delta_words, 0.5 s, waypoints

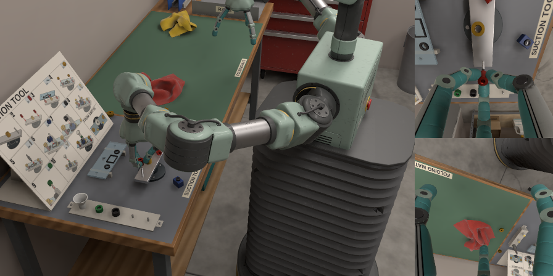R 106 725 1490, 0 100 0, -45 0 -90, 142, tips 0 -82 147, 71 41 147, -71 41 147. L -189 876 996, 0 100 -1, 97 0 25, 10, tips 0 12 146, 12 -6 146, -11 -6 146. Base. Camera 1784, 0 63 78, 100 0 0

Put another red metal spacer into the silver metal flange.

R near 1 L down 8 away 1 tipaway 2 close 10t500488494i484509490m514508491 B500500500
